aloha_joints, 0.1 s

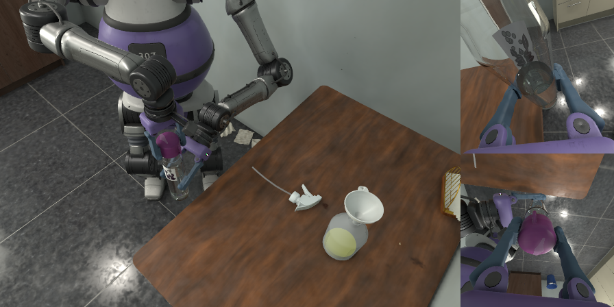R joints 99 -13 -98 44 -77 89 -160, 556 94 279, 0 0 -100, 60 -80 0, 54. L joints 23 31 -40 105 33 -38 5, 560 89 139, 69 -57 -44, -64 -77 -1, 50. Torso joints 256. Camera 1074 215 908, -61 3 -79, 5 100 0
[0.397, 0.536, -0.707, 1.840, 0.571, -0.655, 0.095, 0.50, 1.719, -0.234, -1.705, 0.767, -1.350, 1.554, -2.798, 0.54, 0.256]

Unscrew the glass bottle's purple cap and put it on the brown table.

[0.397, 0.539, -0.705, 1.846, 0.571, -0.659, 0.097, 0.41, 1.776, -0.208, -1.680, 0.799, -1.351, 1.552, -2.771, 0.44, 0.257]
